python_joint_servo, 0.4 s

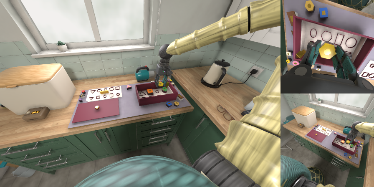R joints 157 44 13 117 -55 -59 42, 626 -379 153, 1 0 -100, 18 98 1, 46. Torso joints 636. Base. Head -20 42. Camera 128 -30 581, 70 -26 -67, -35 -94 0
arm.servo_j([2.747, 0.762, 0.219, 2.037, -0.963, -1.028, 0.737])
arm.gripper.move(0.046)
torso.move(0.636)
base.move(0.000, 0.000, 0.000)
head.move(-0.354, 0.736)

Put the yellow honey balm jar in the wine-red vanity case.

arm.servo_j([2.776, 0.790, 0.182, 2.090, -1.004, -1.010, 0.720])
arm.gripper.move(0.038)
